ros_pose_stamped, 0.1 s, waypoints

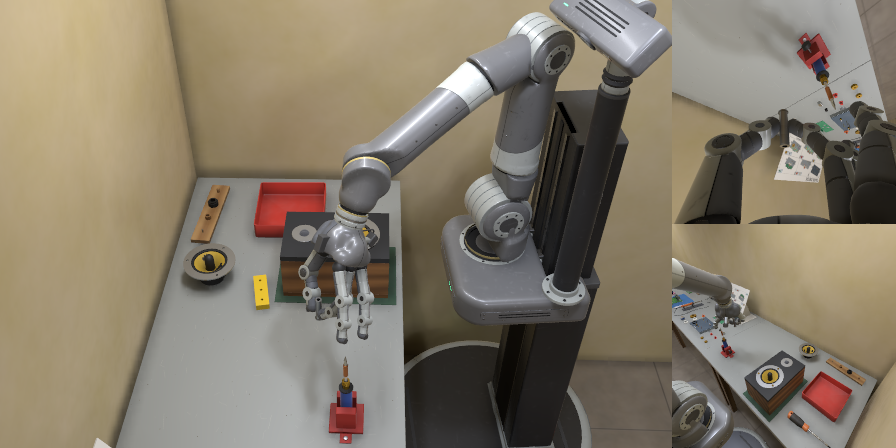R 457 262 253, 35 36 -87, -64 76 6, 7, tips 0 -17 176, 30 94 176, 0 14 178, -30 96 176. Base. Camera 450 1254 1331, -2 -75 -66, -100 5 -2
pose: {position: {x: 0.4568, y: 0.2616, z: 0.2532}, orientation: {x: -0.323, y: 0.910, z: 0.116, w: 0.231}}
gripper: {position: 0.0070}
thumb: {thumb_x: 0.0000, thumb_y: -0.0166, thumb_z: 0.1758}
index: {index_x: 0.0303, index_y: 0.0944, index_z: 0.1762}
middle: {middle_x: 0.0000, middle_y: 0.0137, middle_z: 0.1779}
ring: {ring_x: -0.0303, ring_y: 0.0962, ring_z: 0.1760}
base: {forward: 0.0000, left: 0.0000, turn_left: 0.000}

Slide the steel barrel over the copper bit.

pose: {position: {x: 0.4316, y: 0.3061, z: 0.2631}, orientation: {x: -0.328, y: 0.908, z: 0.120, w: 0.229}}
gripper: {position: 0.0000}
thumb: {thumb_x: 0.0000, thumb_y: -0.0090, thumb_z: 0.1729}
index: {index_x: 0.0303, index_y: 0.0950, index_z: 0.1760}
middle: {middle_x: 0.0000, middle_y: 0.0025, middle_z: 0.1735}
ring: {ring_x: -0.0303, ring_y: 0.0959, ring_z: 0.1761}
base: {forward: 0.0006, left: 0.0000, turn_left: 0.000}
